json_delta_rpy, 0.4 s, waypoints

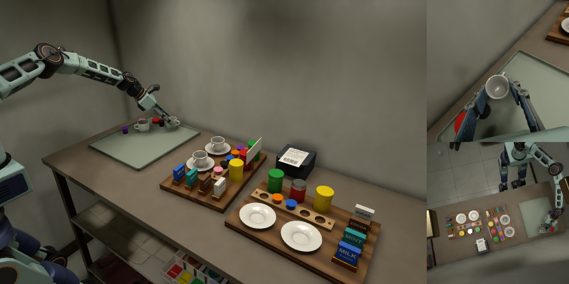R 809 76 835, 52 -38 -77, -59 -81 0, 54. Base. Camera -111 -863 1424, 71 51 -49, 58 -81 -1

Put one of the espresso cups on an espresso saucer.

{"arm": {"position": {"x": -10.6, "y": -22.7, "z": 127.7}, "rotation": {"roll": 0.2, "pitch": 0.3, "yaw": -0.4}, "grip": 0.37}}
